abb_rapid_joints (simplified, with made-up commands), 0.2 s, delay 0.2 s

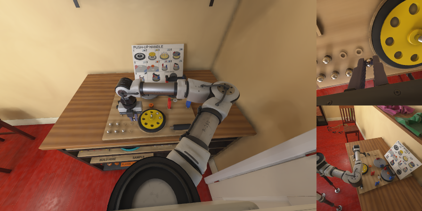R joints 49 97 -88 129 -83 87 -99, 597 106 77, 0 0 -100, -1 -100 0, 15. Torso joints 606. Base. Head -4 49. Camera 248 -6 575, 66 -5 -75, -7 -100 0
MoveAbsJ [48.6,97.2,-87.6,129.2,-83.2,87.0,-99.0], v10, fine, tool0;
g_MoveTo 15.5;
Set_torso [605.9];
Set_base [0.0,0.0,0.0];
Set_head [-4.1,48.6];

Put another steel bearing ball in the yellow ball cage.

MoveAbsJ [67.6,95.9,-85.2,133.7,-82.5,89.3,-113.4], v400, fine, tool0;
g_MoveTo 0.5;
Set_base [0.2,0.0,0.0];
